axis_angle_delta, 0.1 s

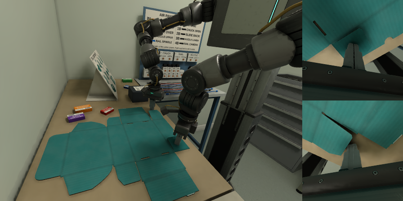R 400 -234 19, 0 2 -100, 57 -82 -2, 0. L 449 44 20, -2 -14 -99, -82 -56 10, 0. Base. Camera 812 351 394, -52 -75 -41, -84 53 10

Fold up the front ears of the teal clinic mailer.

right position: 0.1 0.3 -0.3; rotation: -0.99 -0.11 0.04 1.0
left position: 0.0 0.0 0.0; gripper: 0.5
base: 0.0 0.0 0.0
